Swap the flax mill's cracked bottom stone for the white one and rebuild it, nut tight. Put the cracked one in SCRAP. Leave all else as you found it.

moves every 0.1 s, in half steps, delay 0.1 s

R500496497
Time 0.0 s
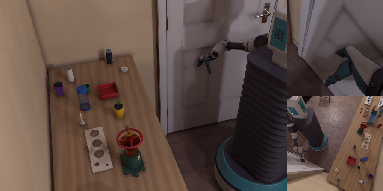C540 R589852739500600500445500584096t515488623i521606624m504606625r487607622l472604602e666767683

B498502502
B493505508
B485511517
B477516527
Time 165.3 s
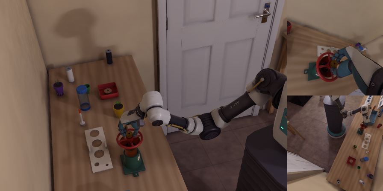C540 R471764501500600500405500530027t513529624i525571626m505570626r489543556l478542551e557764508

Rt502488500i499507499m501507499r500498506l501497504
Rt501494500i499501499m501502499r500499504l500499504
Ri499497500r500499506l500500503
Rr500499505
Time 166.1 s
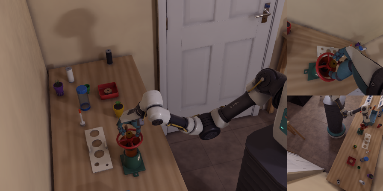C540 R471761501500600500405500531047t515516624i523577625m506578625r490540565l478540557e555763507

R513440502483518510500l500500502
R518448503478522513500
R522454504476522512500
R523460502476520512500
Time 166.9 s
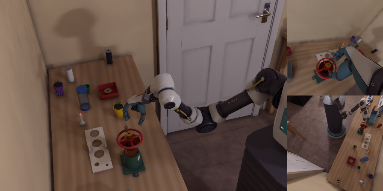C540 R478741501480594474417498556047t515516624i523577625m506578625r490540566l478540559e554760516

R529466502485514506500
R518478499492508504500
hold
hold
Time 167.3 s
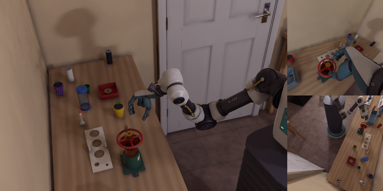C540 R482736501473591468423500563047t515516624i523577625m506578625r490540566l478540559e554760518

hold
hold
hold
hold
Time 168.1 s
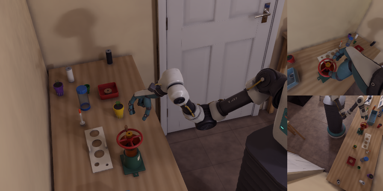C540 R482736501473591468422500563047t515516624i523577625m506578625r490540566l478540559e554760518

hold
hold
hold
hold
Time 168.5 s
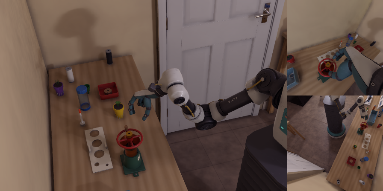C540 R482736501473591468422500563047t515516624i523577625m506578625r490540566l478540559e554760518

done
